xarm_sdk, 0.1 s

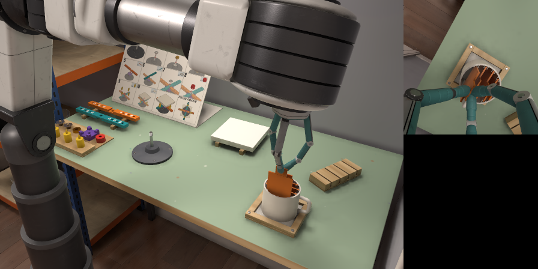R 337 -471 159, 1 2 -100, 100 8 1, 0, tips 0 -7 199, 3 4 199, -4 3 199. Base. Camera -327 -722 651, 70 51 -51, 59 -81 0
arm.set_servo_cartesian([337.1, -470.9, 159.4, 179.3, -1.2, 94.6])
arm.set_gripper_position(0)
arm.move_thumb(0.0, -6.6, 198.8)
arm.move_index(3.4, 3.5, 198.8)
arm.move_middle(-3.9, 3.4, 198.8)
base.move(0.0, 0.0, 0.0)

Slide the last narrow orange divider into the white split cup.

arm.set_servo_cartesian([337.3, -471.0, 126.0, 179.2, -1.1, 94.6])
arm.set_gripper_position(169)
arm.move_thumb(0.0, 16.9, 188.8)
arm.move_index(-24.9, -13.7, 183.0)
arm.move_middle(22.4, -13.3, 184.1)
base.move(0.0, -0.1, 0.0)
